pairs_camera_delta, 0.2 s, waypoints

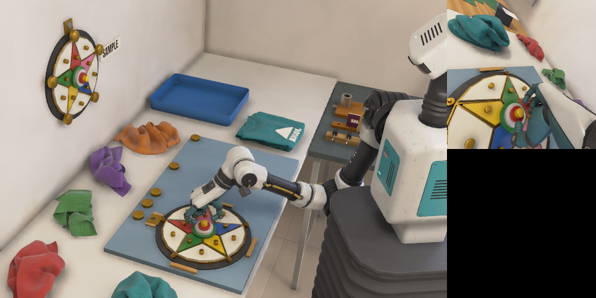R -58 217 1606, -6 83 56, -96 11 -27, 25, tips 16 19 107, 18 75 109, 7 44 68, -10 41 58, -21 39 53. Base. Camera 1938, 5 -83 -55

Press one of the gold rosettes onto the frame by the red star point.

position x=-5 y=-15 z=-3 rotation rx=+0.1 ry=+0.7 rz=-0.1 grip=+4 thumb thumb_x=+0 thumb_y=-3 thumb_z=+0 index index_x=-1 index_y=+3 index_z=+0 middle middle_x=+0 middle_y=+0 middle_z=+5 ring ring_x=+0 ring_y=+0 ring_z=+2 little little_x=+0 little_y=+0 little_z=+3 | base forward=+0 left=+1 turn_left=+0.0
